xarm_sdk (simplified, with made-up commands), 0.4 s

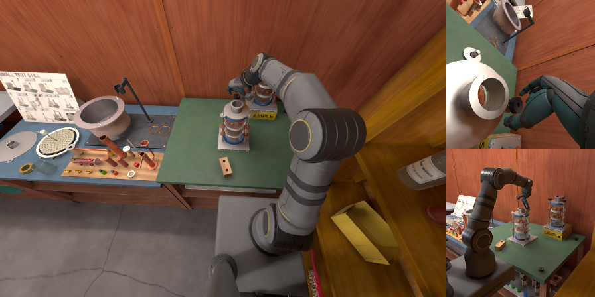R 571 137 233, 26 -14 -96, 50 87 1, 34, tips 13 7 104, 12 71 105, 5 37 62. Base. Camera 9 163 666, 54 3 -84, 6 -100 0
arm.set_servo_cartesian([570.9, 136.5, 232.8, 179.3, 16.8, 149.9])
arm.set_gripper_position(362)
arm.move_thumb(12.9, 7.1, 104.3)
arm.move_index(12.1, 71.0, 105.3)
arm.move_middle(5.4, 37.0, 62.3)
base.move(0.0, 0.0, 0.0)

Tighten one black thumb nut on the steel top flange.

arm.set_servo_cartesian([570.6, 132.9, 233.9, 180.2, 1.7, 150.0])
arm.move_thumb(12.2, 7.2, 104.3)
arm.move_index(12.2, 70.6, 105.3)
arm.move_middle(5.5, 37.0, 61.8)
base.move(0.0, -0.2, 0.0)
